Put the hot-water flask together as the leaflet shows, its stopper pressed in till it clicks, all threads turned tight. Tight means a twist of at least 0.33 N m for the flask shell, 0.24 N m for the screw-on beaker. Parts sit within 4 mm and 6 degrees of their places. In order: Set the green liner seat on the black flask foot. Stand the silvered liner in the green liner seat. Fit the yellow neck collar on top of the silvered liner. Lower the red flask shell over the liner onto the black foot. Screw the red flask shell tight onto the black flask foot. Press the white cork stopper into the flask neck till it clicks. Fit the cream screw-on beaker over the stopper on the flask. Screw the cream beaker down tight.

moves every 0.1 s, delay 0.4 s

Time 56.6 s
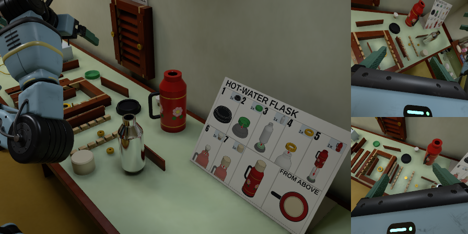C532 R431585477530566569595487471110e432599384 L355596537581557486507466406110e270613589

hold
B502502495
B508505481
B517510464
B524514449
B529517439
B531518435
B529517438
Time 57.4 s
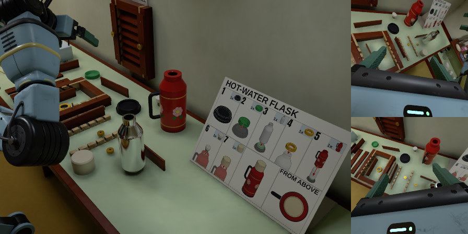C532 R432585475532565568594487468110e431599382 L358596537580557483504466406110e274613591

B525514446
B519511459
B511507476
hold
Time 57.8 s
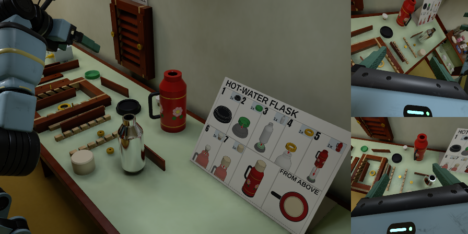C532 R436585466544565561586487451110e419599375 L375596541576557468487466407110e300613608

hold
hold
hold
hold
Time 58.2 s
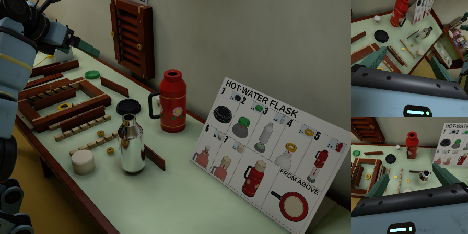C532 R438585460550566556581487443110e409599371 L385596541572557460477466409110e321613617

hold
hold
hold
hold
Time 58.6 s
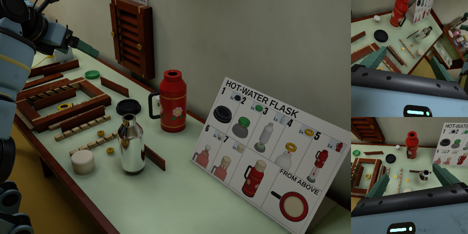C532 R437585460550566556581487443110e409599370 L384596541572557461477466409110e320613617

L501507509500499501500
L503516519501497501500
L504526532502495502500
L505533542503492504500
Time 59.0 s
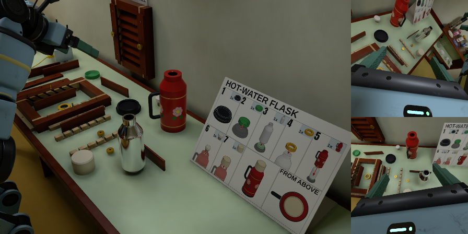C532 R437585460550566556581487443110e409599370 L384596541572557461477466409110e320613617

L506537547504489505500
L506539548505487506495
L506539548505485507500
L506538548505484507494
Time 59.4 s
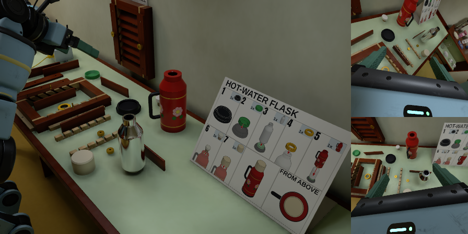C532 R437585460550566556581487443110e409599370 L386604551573560466483467407110e313618619

L505539548506484507500
L505538548506483507495
L504538548506483508500
L504538548506483508500
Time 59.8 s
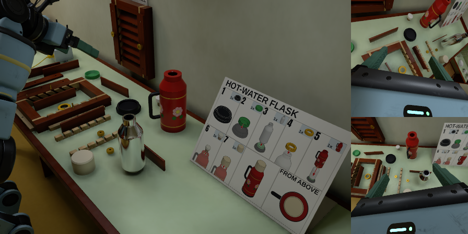C532 R437585460550565556581487443110e409599370 L388621571572568484505473404100e299624621

L504538548506484507500
L504538548506485507500
L504538548505486506500e499505498
L505538546504488505500
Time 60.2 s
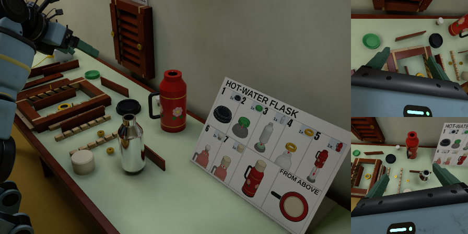C532 R437585460550565556581487443110e409599370 L390638592564576507531483406094e293627620

L505536541504490504500
L505534533503493503500
L505528522502496502500
L505520511501498501500
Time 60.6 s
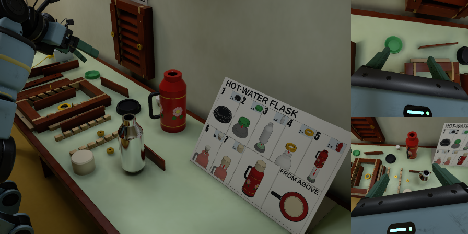C532 R437585460550565556581487443110e409599370 L391654613553581526551495414094e292630620

L503510504
hold
hold
L500500499
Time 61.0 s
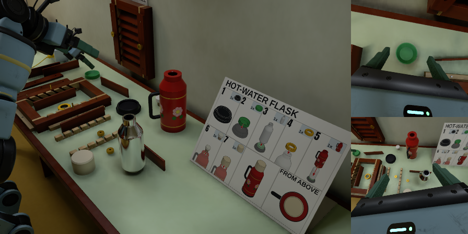C532 R437585460550566556581487443110e409599370 L393668625546582534559500419094e293634618

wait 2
L503508503
L505517506
L505521505
L503518503
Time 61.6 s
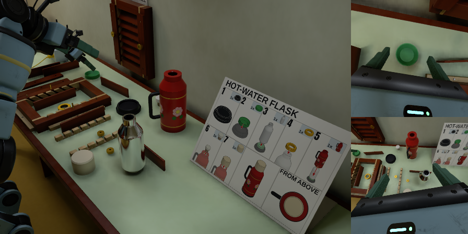C532 R437585460550566556581487443110e409599370 L394669626546582534559500419094e293635618

L501515501
L500512500
hold
L500502500
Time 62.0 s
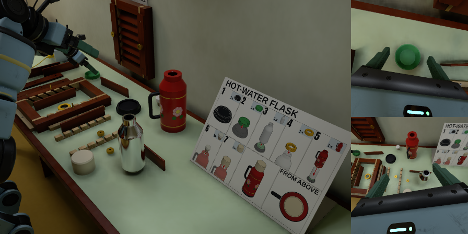C532 R437585460550566556581487443110e409599370 L396676627546582534559500419094e294637617

L500500500
hold
L500500500500500500473
hold
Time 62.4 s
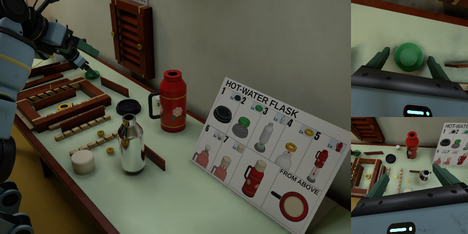C532 R437585460550566556581487443110e409599370 L396680628546582534559500419094e294639616

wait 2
L500498500
L500489500
L501478498
L506470491500501500500
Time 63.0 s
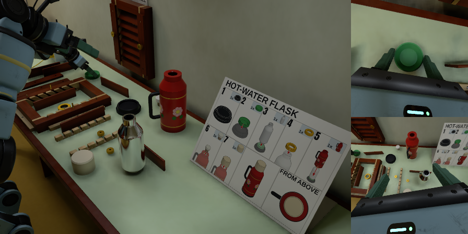C532 R437585460550566556581487443110e409599370 L396680628546582534559500419072e294639616

L513468481500503500500e517490503
L522472468500505500500e527492499
L528476458500507500500
L532481453500509500500
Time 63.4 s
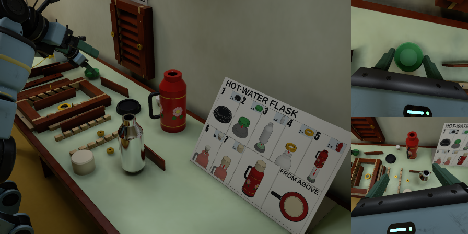C532 R437585460550566556581487443110e409599370 L396676627546582534559500419072e294638616

L534486450500510500500
L535489449500511500500
L534493449500512500500
L534497449500513500500
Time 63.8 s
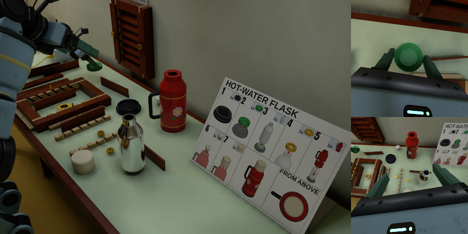C532 R437585460550565556581487443110e409599371 L404663615549582531553500415072e305635616

L534500449500513500500
L534504449500512499500
L534508449500512499500
L534512450500511500500
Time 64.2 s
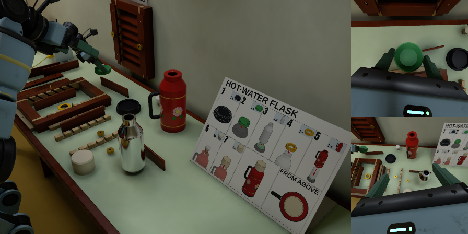C532 R437585460550566556581487443110e409599371 L419659593553582522539500408072e322635609

L533514452500510500500
L529515456500508499500
L525516462500505499500
L517516474499503500500
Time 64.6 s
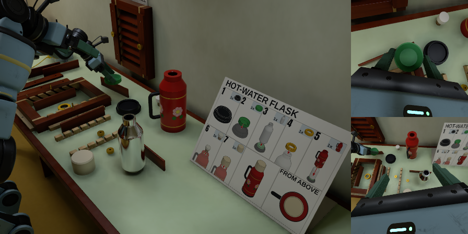C532 R437585460550566556581487443110e409599371 L434660571556582512521500402072e338636599

L509514485
L504508495
hold
hold
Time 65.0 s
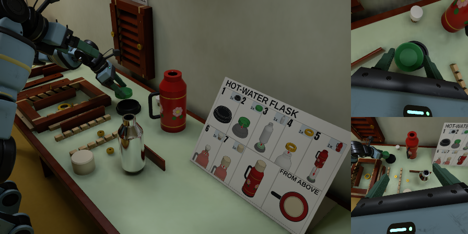C532 R437585460550566556581487443110e409599370 L447667552557582506510500400072e349637585

hold
L500505500501500500500
L501510499
L501513499
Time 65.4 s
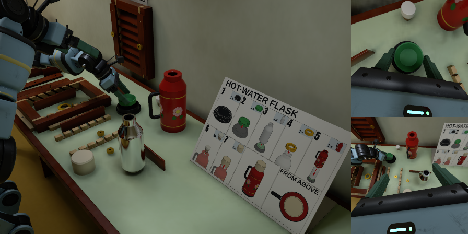C532 R437585460550566556581487443110e409599371 L450671548557582504508499400072e351638581

L501511500
hold
L500502500
hold
hold
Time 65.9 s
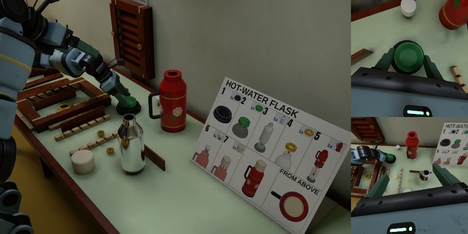C532 R437585460550566556581487443110e409599371 L450674548557582505508500400072e351639581

L500500500500500500519
hold
L500499501
hold
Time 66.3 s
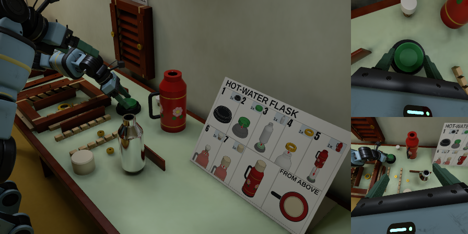C532 R437585460550565556581487443110e409599371 L450676548557582505508500400071e351640580

hold
hold
hold
hold
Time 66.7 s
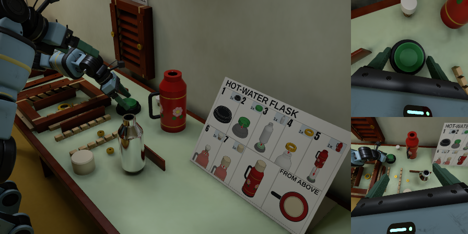C532 R437585460550566556581487443110e409599371 L450675548557582505508500400090e351640580

R505508497500501501500 L498490499
R512518492499503502500 L496479499
R520529488498508505500 L493473499
R525537485498512508500e508538513 L488473499
R526539485497514509500e498525503 L479478498
R526537487497516510479e494512497 L469486496500500500495e488499518
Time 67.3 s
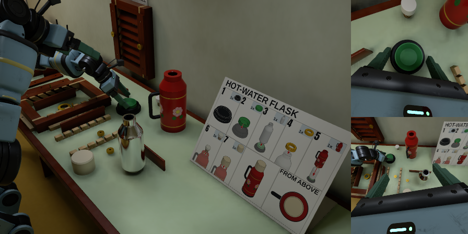C532 R438587459550566556580488442110e411601372 L449672548557582505508500400090e351639581

R525533494497515509500e495499495 L457491495e481504522
R524530503498513508460e497488495 L448493496500500501495
R522529509498511507500e498477494 L444493496
R520528511498509505500e498473493 L445491496500500500495
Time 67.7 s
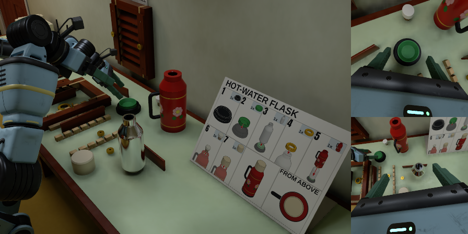C532 R449603453551574545570495429110e414617377 L443662547557582505508500400089e350636585

R513525508499505503500e499486497 L449493496
R507519504500502501500 L455494496
R503511502 L466496496
L477497497
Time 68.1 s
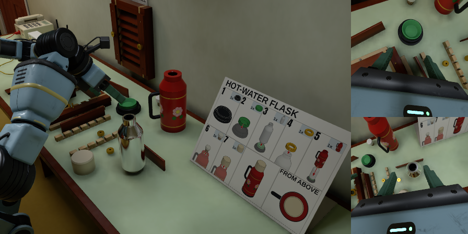C532 R459616455549581533556500417068e413613374 L421658545558582505508500400075e341638594

L489499499
hold
hold
hold
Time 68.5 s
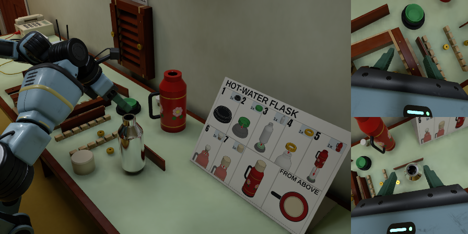C532 R461623457548582531554500416068e413611374 L403655544558581505508500400075e333640600

R506511502
R512522503
R511528503
R506528502
R502524500
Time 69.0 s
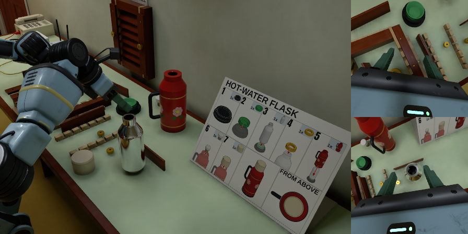C532 R461623457549582531554500416068e413611374 L402655544558582505508500400075e332641600

R501516500e496508499
R500508500
hold
hold
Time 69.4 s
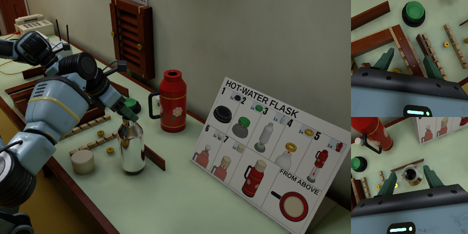C532 R465633458548582531554500416068e412618375 L402655544558582505508500400075e332641600

R500500500499500500465
hold
hold
hold
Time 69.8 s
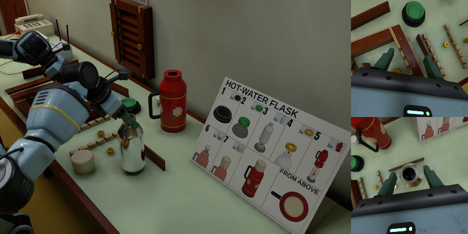C532 R465638458549582531554500416068e411621374 L402655544558582505508500400075e332641600

hold
hold
R500498500
R500487501
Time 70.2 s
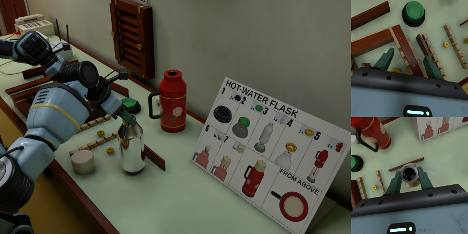C532 R465638458549582530554500416038e411620374 L402655544558582505508500400075e332641600

R499476502e507484502
R496474506501500500500e510491507
R494478512501499500500e514501514
R494480515501498500500
R494481518501497500500
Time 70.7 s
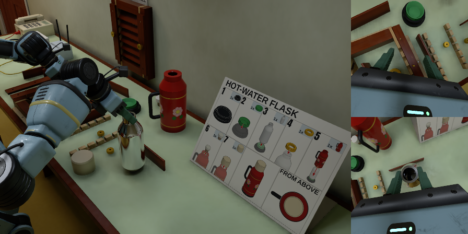C532 R465634458548582530554500416038e412618374 L402655544558582505508500400075e332641600

R492483529500495500500
R490482542500493500500
R491485554501491500500e532503552
R493490561501490500500e527492548
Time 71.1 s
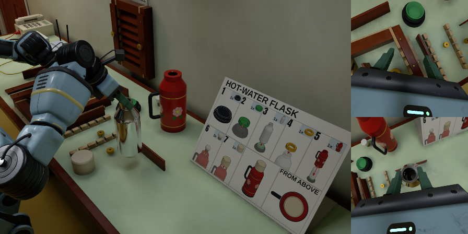C532 R463625463547582532556500417038e417617380 L402655544558582505508500400075e332640600

R494497564501490500500e522489546
R493502564501490500500e518496549
R492508561501492500500e513504551
R492510555501495500500e508507547
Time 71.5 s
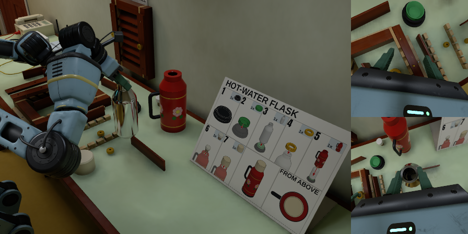C532 R459619483543582537565500424038e430621399 L402655544557582505508500400075e332641600

R493512541e504505534
R495513524e501506518
R498509510e499506508
R500504503
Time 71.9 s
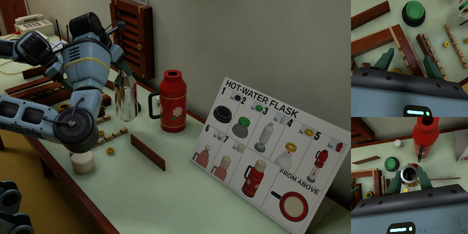C532 R456620510539582542574499433038e438619420 L402655544557582505508500400075e332641600

hold
hold
R498499509
R497499521
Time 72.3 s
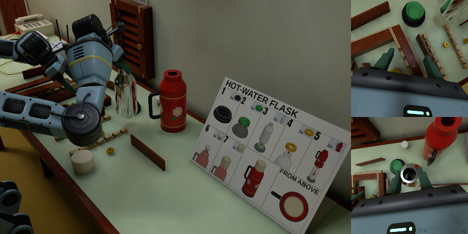C532 R454624519538582543575500434038e439622430 L402655543558582505508500400075e332641600

R496499537
R495500547
R494500549
R494500544
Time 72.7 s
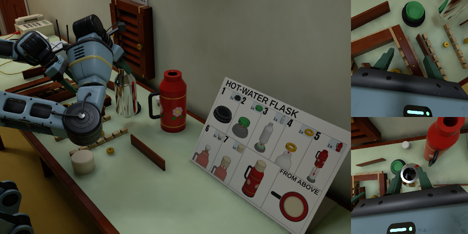C532 R453625522538582543575500434038e439622432 L402655543558582505508500400075e332641600

R495502534
R497506523
R499510511
R499512503
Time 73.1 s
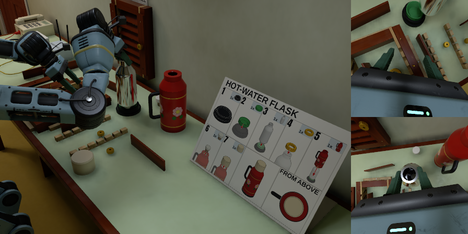C532 R451625541538582543575500434038e438620449 L402655544558582505508500400075e332641600

R500511499
R500508499
R500505500
R500505500499500501500
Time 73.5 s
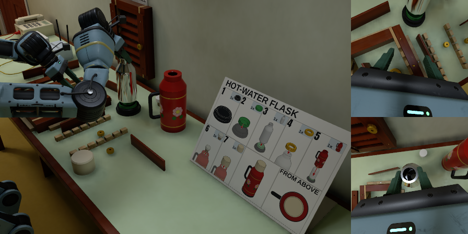C532 R450628550538582543575500434038e436620458 L402655544558582505508500400075e332641600

hold
hold
R500503500499500501525
R500500500
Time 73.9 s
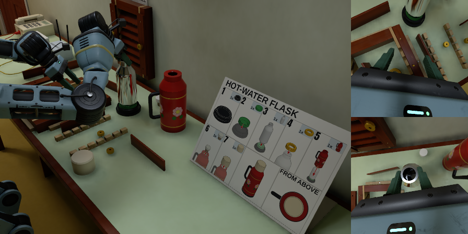C532 R449630550539581543575500434038e436622457 L402655543558582505508500400075e332641600

hold
hold
hold
hold
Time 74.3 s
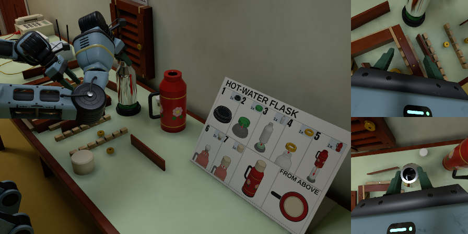C532 R449630550538582543575500434046e436622457 L402655544558582505508500400075e332641600

hold
R500488499 L491504506500504501500
R499476497 L482509511500508502500
R501471493 L477517515500514503500
R507475487 L476523513500519504500
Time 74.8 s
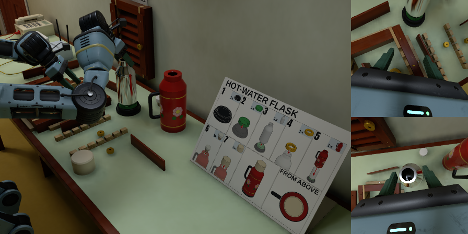C532 R449630550538582543575500434063e436622457 L402655544558582505508500400075e332641600

R518484476 L476521510500518504500
R528493467501500500509 L476516506500516504500
R536499459 L473508502501514503500
R541501455500500500511 L471503501501511502500
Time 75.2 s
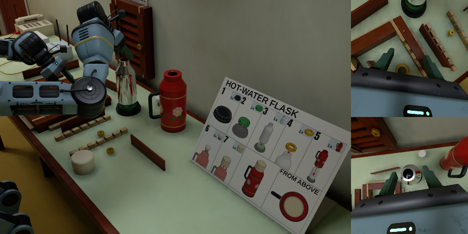C532 R450621547538582543575500434063e437617458 L394661548555584496493501400075e322641606

R542502455 L480506499500506502500
R542503456500500500509 L492511499
R541505459 L499509499
R537506464500500499500 L501503500500500500500
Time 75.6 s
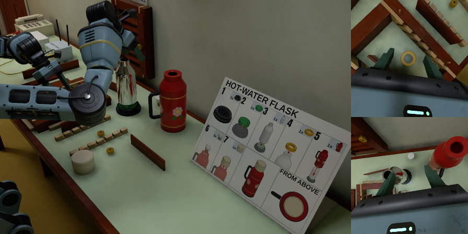C532 R463618533538582543575500434079e440616446 L383666550549586485470501405075e307640612

R528506472 L500501500
R518505482
R509503491
hold
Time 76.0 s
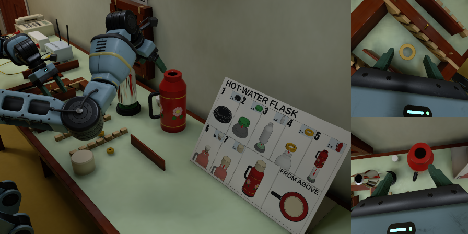C532 R481620515537582543575501434090e440617430 L379669550547587483466500406075e302641614

hold
hold
L506509499
L511518498
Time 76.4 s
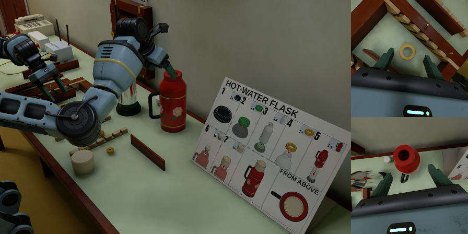C532 R488622508537582543575500434090e439617424 L379669550547587483466500406075e302641613

L510523499
L505522500
L502519500
L500513500
L500507500
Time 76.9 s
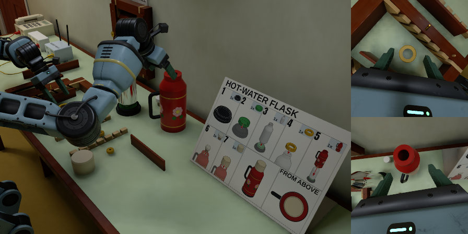C532 R488622508538582543575500434090e439617424 L381673549547587483466500406075e303643612

hold
hold
hold
L500500500500500500474
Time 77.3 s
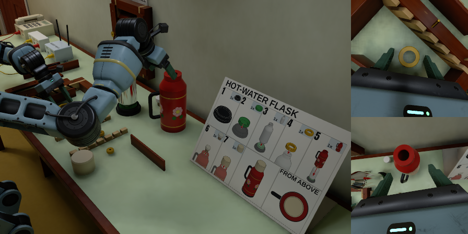C532 R488622508538582543575500434090e439617424 L383681549547587483466499406075e302646610

hold
hold
hold
hold
hold
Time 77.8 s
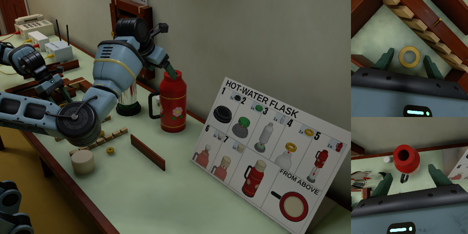C532 R488622508538582543575500434090e439617424 L383682550547587483466500406068e301647610

L500493500
L500481499e507490505
L506468499500499500500
L514458499500498500500
L525453499500496500500
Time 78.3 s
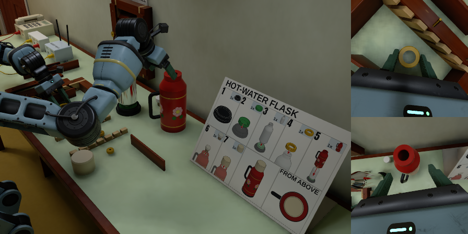C532 R488622508538582543575500434090e439617424 L383682550547587483466500406052e301647610

L536452499500493500500
L543454498500491500500
L546456497500491500500
L547458496500490500500
